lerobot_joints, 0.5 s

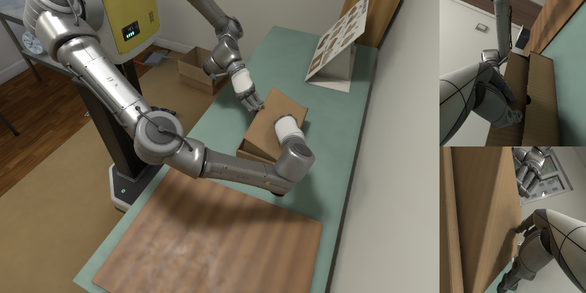R joints 58 28 -68 45 -33 73 34, 673 -1 892, 20 67 -71, -70 61 38, 72, tips 9 -8 134, 16 113 134, 7 47 80, -11 43 71. L joints 24 36 -62 127 -11 -57 19, 538 31 906, 63 2 -78, -42 85 -32, 11, tips 15 -32 135, 16 -69 135, 7 -48 80, -11 -44 72. Torso joints 753. Base. Camera 726 -633 1525, -29 58 -76, 90 44 0
{"right_j1.pos": 57.5, "right_j2.pos": 27.7, "right_j3.pos": -67.8, "right_j4.pos": 44.6, "right_j5.pos": -32.7, "right_j6.pos": 73.3, "right_j7.pos": 34.1, "right_grip.pos": 69, "right_thumb_x.pos": 9.0, "right_thumb_y.pos": -8.3, "right_thumb_z.pos": 133.6, "right_index_x.pos": 16.0, "right_index_y.pos": 112.7, "right_index_z.pos": 134.0, "right_middle_x.pos": 6.8, "right_middle_y.pos": 47.3, "right_middle_z.pos": 79.9, "right_ring_x.pos": -10.8, "right_ring_y.pos": 43.5, "right_ring_z.pos": 71.5, "left_j1.pos": 24.2, "left_j2.pos": 35.7, "left_j3.pos": -62.0, "left_j4.pos": 126.8, "left_j5.pos": -11.4, "left_j6.pos": -56.8, "left_j7.pos": 19.2, "left_grip.pos": 10, "left_thumb_x.pos": 15.4, "left_thumb_y.pos": -31.5, "left_thumb_z.pos": 134.7, "left_index_x.pos": 16.4, "left_index_y.pos": -69.3, "left_index_z.pos": 134.9, "left_middle_x.pos": 7.1, "left_middle_y.pos": -47.7, "left_middle_z.pos": 80.4, "left_ring_x.pos": -10.8, "left_ring_y.pos": -43.5, "left_ring_z.pos": 71.5, "t1.pos": 752.5, "forward.pos": 0.0, "left.pos": 0.0, "turn_left.pos": 0.0}

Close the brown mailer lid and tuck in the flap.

{"right_j1.pos": 58.3, "right_j2.pos": 28.5, "right_j3.pos": -69.5, "right_j4.pos": 47.3, "right_j5.pos": -36.5, "right_j6.pos": 71.4, "right_j7.pos": 32.6, "right_grip.pos": 68, "right_thumb_x.pos": 9.1, "right_thumb_y.pos": -7.8, "right_thumb_z.pos": 133.7, "right_index_x.pos": 18.0, "right_index_y.pos": 109.9, "right_index_z.pos": 135.1, "right_middle_x.pos": 6.8, "right_middle_y.pos": 47.3, "right_middle_z.pos": 79.4, "right_ring_x.pos": -10.8, "right_ring_y.pos": 43.0, "right_ring_z.pos": 71.6, "left_j1.pos": 23.6, "left_j2.pos": 39.4, "left_j3.pos": -61.6, "left_j4.pos": 133.1, "left_j5.pos": -7.8, "left_j6.pos": -59.3, "left_j7.pos": 19.0, "left_grip.pos": 13, "left_thumb_x.pos": 15.1, "left_thumb_y.pos": -32.0, "left_thumb_z.pos": 134.4, "left_index_x.pos": 14.4, "left_index_y.pos": -75.4, "left_index_z.pos": 136.2, "left_middle_x.pos": 7.1, "left_middle_y.pos": -47.6, "left_middle_z.pos": 80.3, "left_ring_x.pos": -10.8, "left_ring_y.pos": -43.9, "left_ring_z.pos": 71.4, "t1.pos": 752.4, "forward.pos": 0.0, "left.pos": 0.0, "turn_left.pos": 0.0}
